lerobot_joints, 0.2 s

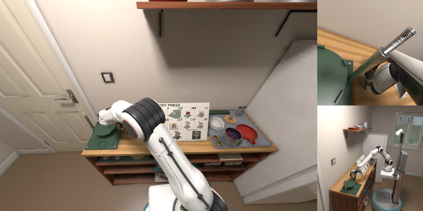R joints -43 38 91 -65 61 92, 615 351 49, 0 -1 -100, 84 -55 0, 45, tips 21 34 176, 34 100 178, 9 100 177, -14 57 87, -30 57 78. Torso joints 519. Base. Camera 26 151 774, 75 -7 -65, -9 -100 0
{"j1.pos": -43.3, "j2.pos": 38.4, "j3.pos": 91.4, "j4.pos": -64.8, "j5.pos": 60.6, "j6.pos": 91.7, "grip.pos": 33, "thumb_x.pos": 21.3, "thumb_y.pos": 33.8, "thumb_z.pos": 176.3, "index_x.pos": 33.7, "index_y.pos": 100.4, "index_z.pos": 177.7, "middle_x.pos": 9.1, "middle_y.pos": 99.5, "middle_z.pos": 177.4, "ring_x.pos": -13.8, "ring_y.pos": 57.2, "ring_z.pos": 86.9, "little_x.pos": -29.7, "little_y.pos": 57.1, "little_z.pos": 78.4, "t1.pos": 519.4, "forward.pos": 0.0, "left.pos": 0.0, "turn_left.pos": 0.0}

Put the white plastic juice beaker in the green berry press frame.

{"j1.pos": -43.3, "j2.pos": 38.3, "j3.pos": 91.4, "j4.pos": -64.7, "j5.pos": 60.7, "j6.pos": 91.6, "grip.pos": 22, "thumb_x.pos": 22.4, "thumb_y.pos": 49.0, "thumb_z.pos": 173.4, "index_x.pos": 32.6, "index_y.pos": 91.1, "index_z.pos": 175.9, "middle_x.pos": 9.0, "middle_y.pos": 93.0, "middle_z.pos": 175.6, "ring_x.pos": -13.8, "ring_y.pos": 58.2, "ring_z.pos": 84.0, "little_x.pos": -29.8, "little_y.pos": 57.9, "little_z.pos": 76.3, "t1.pos": 519.4, "forward.pos": 0.0, "left.pos": -0.1, "turn_left.pos": 0.0}
